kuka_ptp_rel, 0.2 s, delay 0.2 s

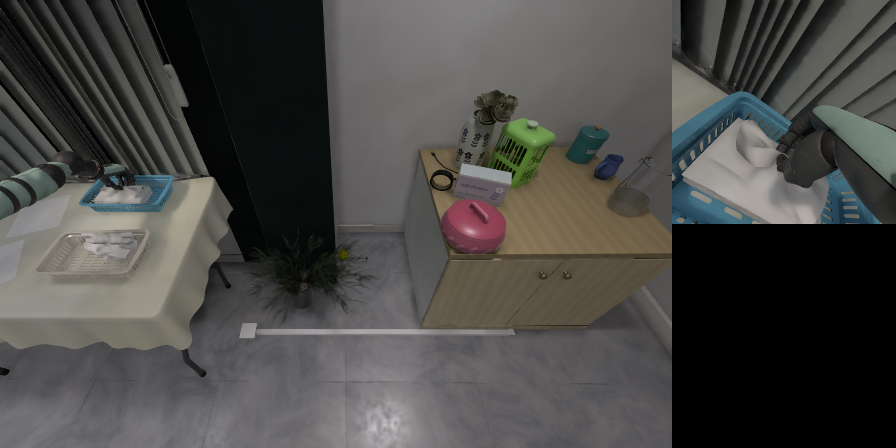R joints 2 46 37 -1 -45 0, 731 -6 156, 2 1 -100, 100 -3 2, 0, tips 16 47 119, 22 59 124, 5 60 123, -12 61 121, -31 62 110. Torso joints 270. Base. Camera -116 -885 895, 67 5 -74, 4 -100 -3

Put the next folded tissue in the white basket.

PTP_REL {A1 0.01, A2 -0.73, A3 4.05, A4 -0.06, A5 -3.32, A6 0.07}
SET_thumb({thumb_x 0.8, thumb_y 1.9, thumb_z -1.2})
SET_index({index_x 0.0, index_y -1.6, index_z -0.6})
SET_middle({middle_x 0.0, middle_y -1.5, middle_z -0.9})
SET_ring({ring_x 0.2, ring_y -2.6, ring_z 0.0})
SET_little({little_x 0.3, little_y -1.7, little_z 0.0})
